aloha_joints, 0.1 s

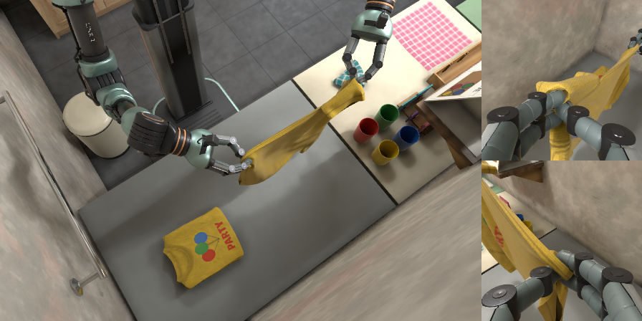R joints 14 13 113 53 -78 55, 576 -131 392, 56 66 -50, 76 -64 0, 0, tips 0 -6 146, 12 3 147, -12 5 148. L joints 23 29 114 67 -81 65, 576 189 471, 54 -66 -52, -77 -63 0, 0, tips 0 3 146, 12 -5 147, -12 -6 148. Torso joints 874. Base. Camera 801 -300 1197, -27 19 -94, 56 83 1
[0.395, 0.501, 1.991, 1.175, -1.412, 1.132, 0.00, 0.000, 0.003, 0.146, 0.012, -0.005, 0.147, -0.012, -0.006, 0.148, 0.240, 0.225, 1.971, 0.933, -1.356, 0.964, 0.00, 0.000, -0.006, 0.146, 0.012, 0.003, 0.147, -0.012, 0.005, 0.148, 0.874, 0.000, 0.000, 0.000]

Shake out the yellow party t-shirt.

[0.470, 0.404, 1.903, 1.076, -1.433, 1.109, 0.00, 0.000, -0.025, 0.128, 0.012, 0.017, 0.135, -0.012, 0.018, 0.135, 0.337, 0.209, 1.849, 0.931, -1.359, 0.927, 0.00, 0.000, 0.021, 0.128, 0.012, -0.020, 0.134, -0.012, -0.019, 0.133, 0.874, 0.000, 0.000, 0.000]
